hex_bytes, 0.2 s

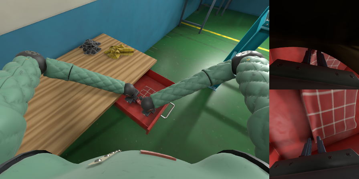R 117 808 365, 18 96 21, 61 -28 74, 18. L 2 807 462, 22 96 18, 61 -28 74, 19. Base. Head 0 54. Camera 1495, 0 82 57, 100 0 0

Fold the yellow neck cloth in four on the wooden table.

80377F74F800800800D557F9782744800800800D4E800800800800800
